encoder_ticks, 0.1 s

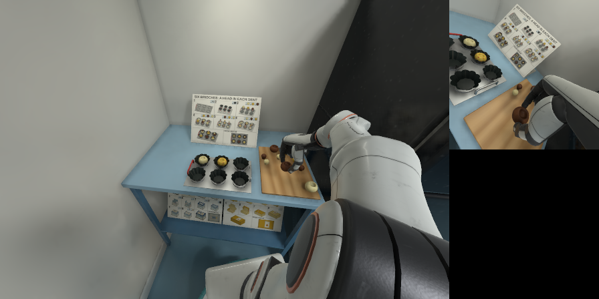R joints 44 -15 121 17 61 -79, 447 -217 968, 0 0 -100, 100 5 0, 24, tips 21 34 176, 22 98 178, 9 62 94, -14 58 84, -30 58 76. Torso joints 363. Base. Head -10 39. Camera 24 141 1441, 76 -14 -63, -17 -98 0
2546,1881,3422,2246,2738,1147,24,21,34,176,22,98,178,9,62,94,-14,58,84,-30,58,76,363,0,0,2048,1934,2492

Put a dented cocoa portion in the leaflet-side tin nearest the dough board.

2455,1876,3420,2220,2693,1263,9,21,39,175,22,94,177,9,63,92,-15,60,82,-30,59,74,363,0,0,2048,1934,2492
